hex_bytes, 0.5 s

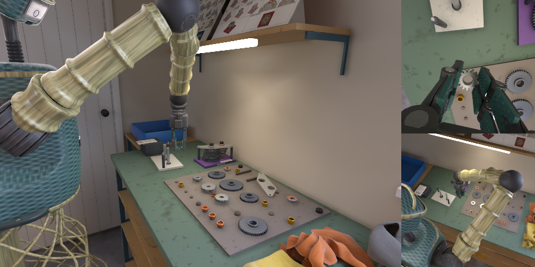R -100 343 1080, -1 100 0, 100 1 3, 27. Base. Camera 499, 0 26 97, 100 0 0

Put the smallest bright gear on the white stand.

C8453B8018077F843CFF0800800800
